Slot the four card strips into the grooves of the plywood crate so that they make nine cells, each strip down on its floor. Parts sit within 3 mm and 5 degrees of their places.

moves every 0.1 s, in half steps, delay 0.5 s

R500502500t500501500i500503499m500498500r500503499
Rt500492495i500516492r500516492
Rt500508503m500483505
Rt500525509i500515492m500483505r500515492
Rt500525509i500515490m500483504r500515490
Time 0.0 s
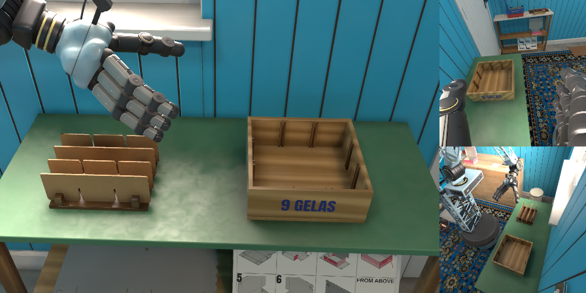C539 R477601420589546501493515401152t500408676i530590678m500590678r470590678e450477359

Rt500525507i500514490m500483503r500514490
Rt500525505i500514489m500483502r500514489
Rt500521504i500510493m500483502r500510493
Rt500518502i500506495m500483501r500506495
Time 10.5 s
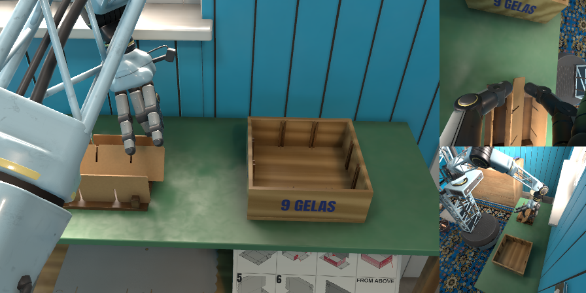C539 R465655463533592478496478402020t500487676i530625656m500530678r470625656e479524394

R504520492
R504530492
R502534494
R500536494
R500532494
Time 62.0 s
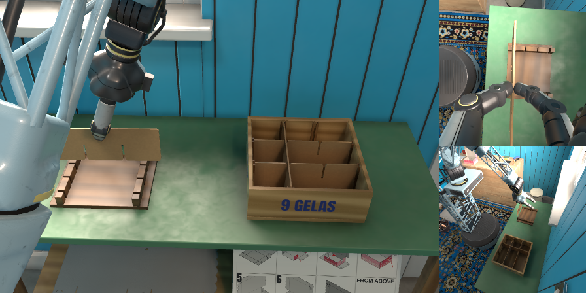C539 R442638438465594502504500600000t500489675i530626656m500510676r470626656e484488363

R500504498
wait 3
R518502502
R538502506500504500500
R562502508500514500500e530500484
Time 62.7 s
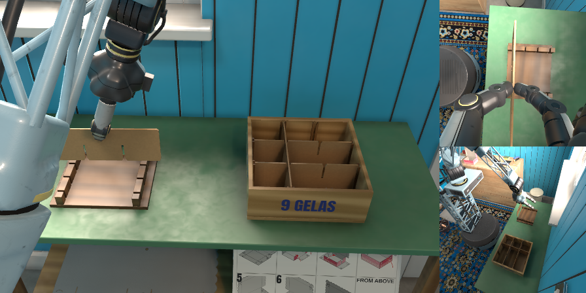C539 R441638438465594502504500600000t500489675i530626656m500510676r470626656e484488363

R576502509500522500500
R582502509500530500500
R582502509500534498500
R582502509500536498500
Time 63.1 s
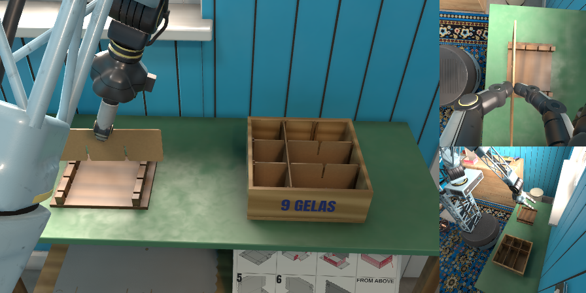C539 R444639438465594502504500600000t500489675i530626656m500510676r470626656e485488363

R580500509500536498500
R580502509500536498500
R578502509500536498500
R580502509500536498500
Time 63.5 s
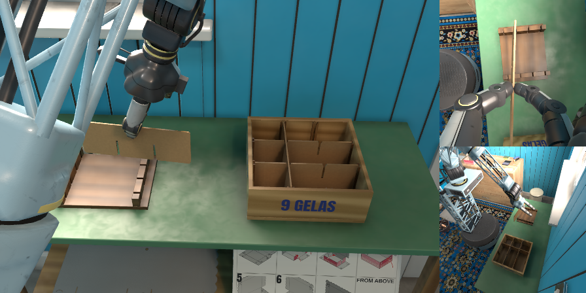C539 R460639440466594508522500598000t500489675i530626656m500510676r470626656e491489360

R580502509500536496500
R580502507500536496500
R578502509500536498500
R580502509500536498500
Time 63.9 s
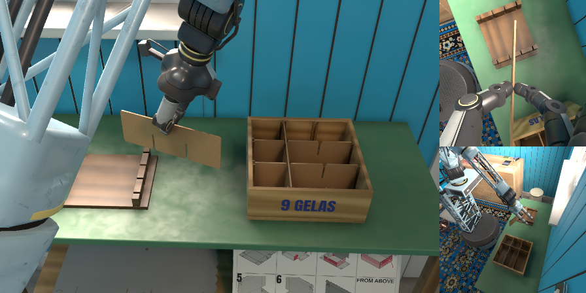C539 R477639442470594516547500588000t500489675i530626656m500510676r470626656e494487356

R580502509500536498500
R576502509500536498500
R578502511500536496500
R580502511498536496500
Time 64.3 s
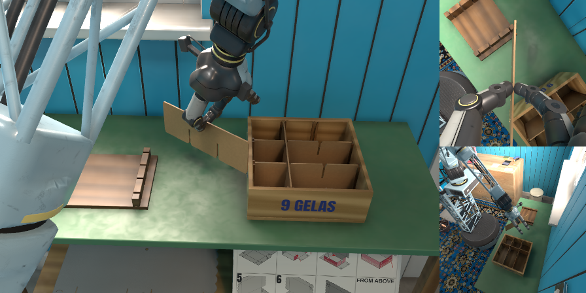C539 R494639444477595523569499572000t500489675i530626656m500510676r470626656e496487355

R578502509498536498500
R578502509500536498500
R580504509500536498500
R578506511498536498500
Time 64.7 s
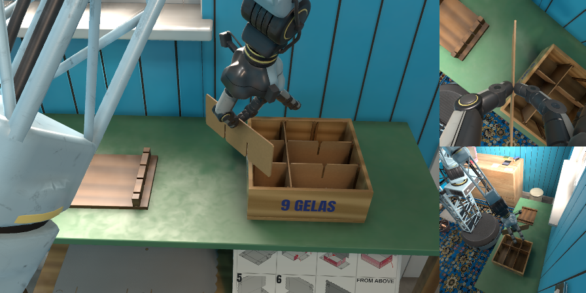C539 R514639447486595528588499548000t500489675i530626656m500510676r470626656e497488355

R578508511498536498500
R580512511498534496500
R584512511500530496500
R570514509500518498500
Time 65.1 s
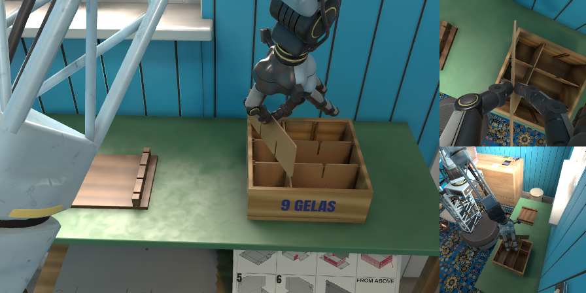C539 R529639449493595530596499527000t500489675i530626656m500510676r470626656e497490358

R556512508500508498500
R536510504
R518506504
R508504500
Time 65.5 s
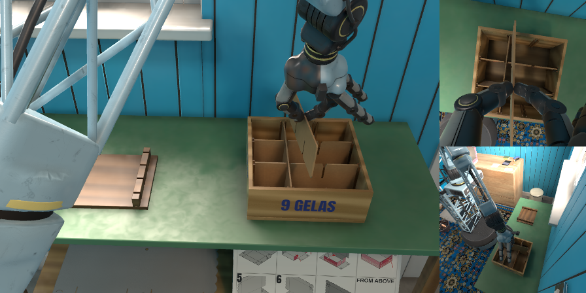C539 R546640451501596529600498501000t500489675i530626656m500510676r470626656e497494363

R504502500
hold
hold
hold
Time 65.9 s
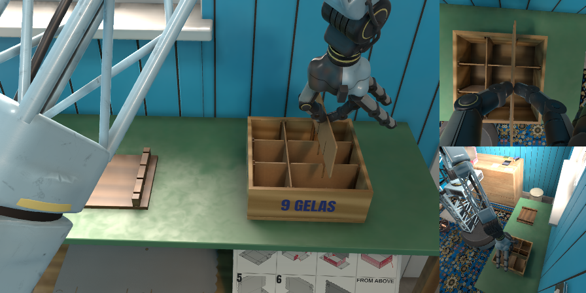C539 R557642453503596529600498495000t500489675i530626656m500510676r470626656e500499366

R500510498500502498500
R500520498500504496500
R498528498500504496500
R498528500
R500526502
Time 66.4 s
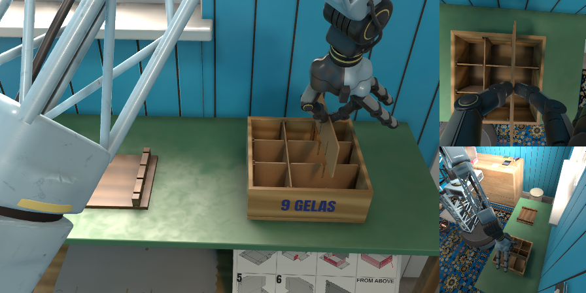C539 R558642453504596529600497495000t500489675i530626656m500510676r470626656e501500366

R502522506
R500522504502500500500
R500522498504500500500
R500526494508500500500
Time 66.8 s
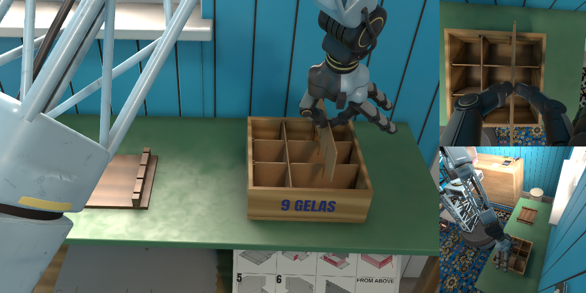C539 R558646452506596529600495493000t500489675i530626656m500510676r470626656e500501368

R500532492510500500500
R500538494508500500500
R500544496
R500548498502500500500
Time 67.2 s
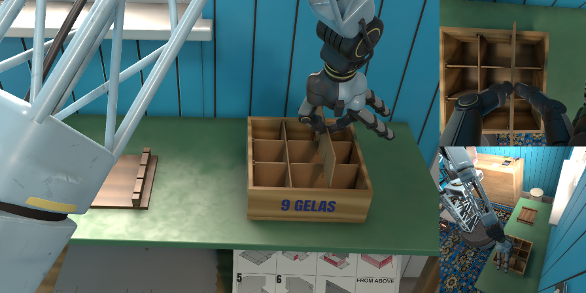C539 R558651453507595529600495493000t500490675i530626656m500510676r470626656e502504369

R500546498
R500536498
R500528500
R500518500
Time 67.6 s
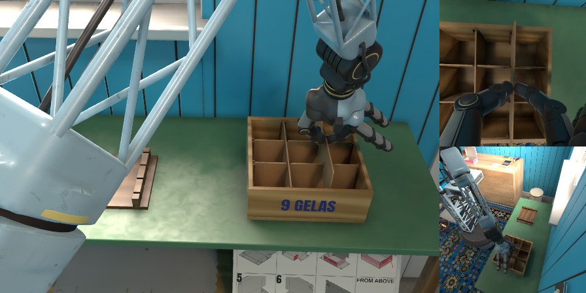C539 R558658452507594535600496493000t500490675i530626656m500510676r470626656e508506367

R500514498
hold
hold
Rt500487501m500507500
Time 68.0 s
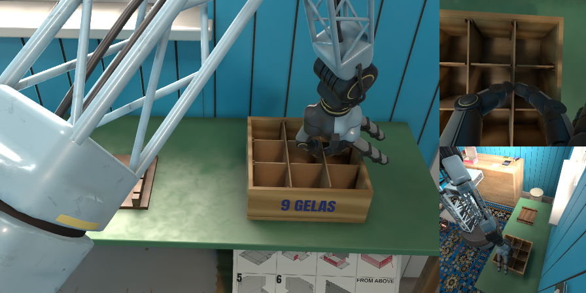C539 R558666452507593535600496493000t500489675i530626656m500510676r470626656e512512368

Rt500489499m500507499
Rt500491497
Rt500487499m500508500
Rt500489501m500511502
Rt500492503m500510503
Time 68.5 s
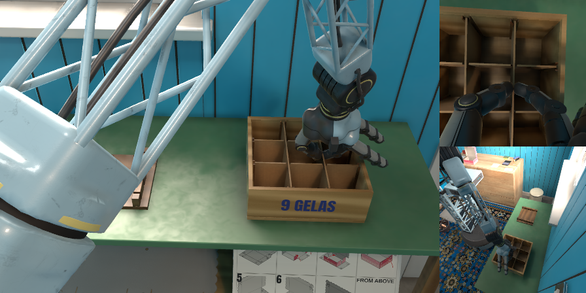C539 R558668452507593535600496493000t500489675i530626656m500510676r470626656e513513369

hold
R500502500
hold
hold
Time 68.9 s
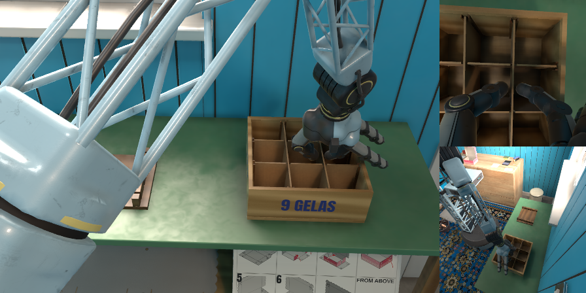C539 R558668452507593535600496493018t500477673i530626656m500518675r470626656e513513369

R500482500
R500460500
R496432496
R492414488
R482406472
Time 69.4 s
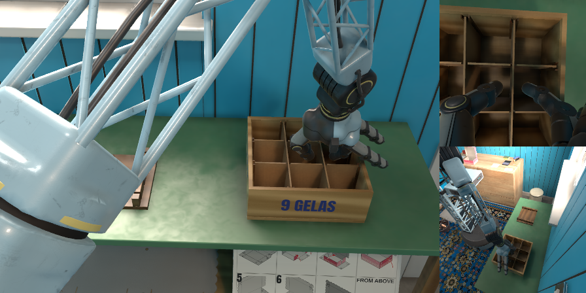C539 R558668452507593535600496493032t500471676i530626656m500526678r470626656e513513369

R470410454
R464422446
R464434444e462430442
R470454456e470448454
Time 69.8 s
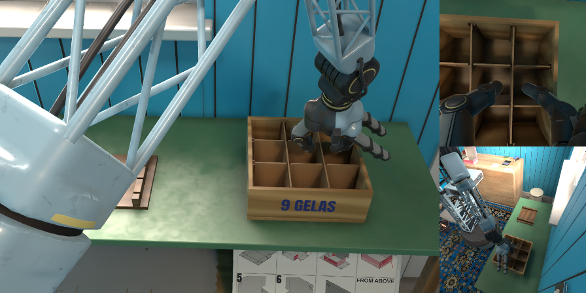C539 R558660451507593535600496493032t500471676i530626656m500526678r470626656e510508367

R480470470e476466468
R490488486e486484484
Re492492494
hold
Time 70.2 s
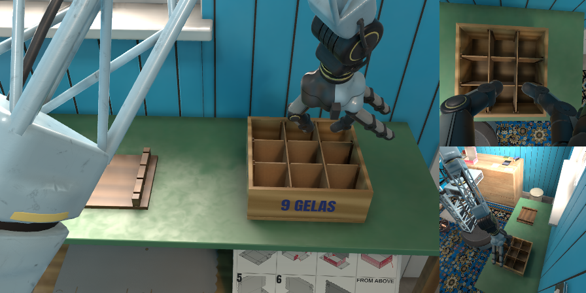C539 R552641443507593536600495492032t500471676i530626656m500526678r470626656e501492356

hold
hold
hold
hold
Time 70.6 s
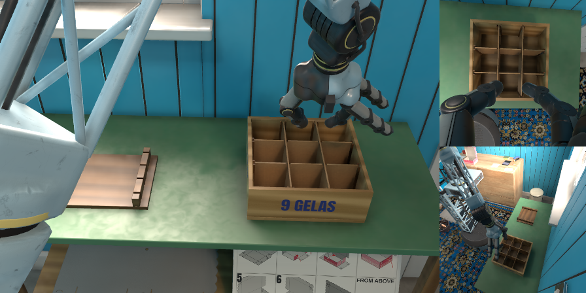C539 R547633436507593535600495493032t500471676i530626656m500526678r470626656e497484349

hold
hold
hold
hold
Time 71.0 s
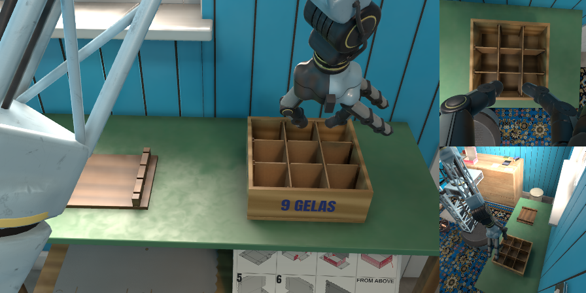C539 R547633436507593535600496493032t500471676i530626656m500526678r470626656e497484349

hold
hold
hold
hold
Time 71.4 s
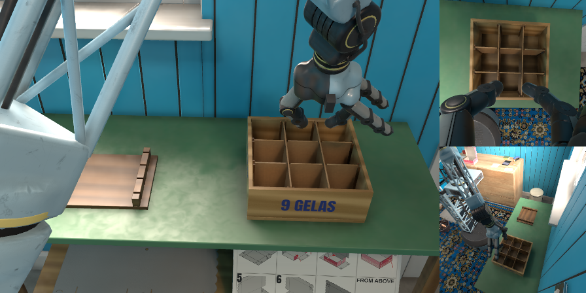C539 R547633436507593535600496493032t500471676i530626656m500526678r470626656e497484349

hold
hold
hold
hold
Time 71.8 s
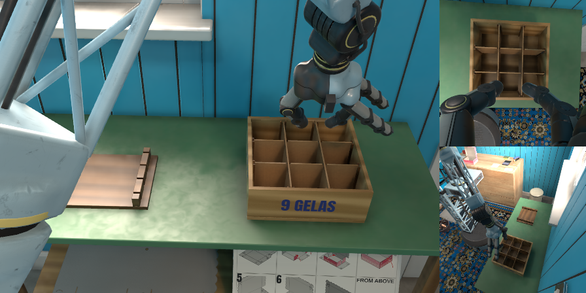C539 R547633436507593535600496493032t500471676i530626656m500526678r470626656e497484349

done
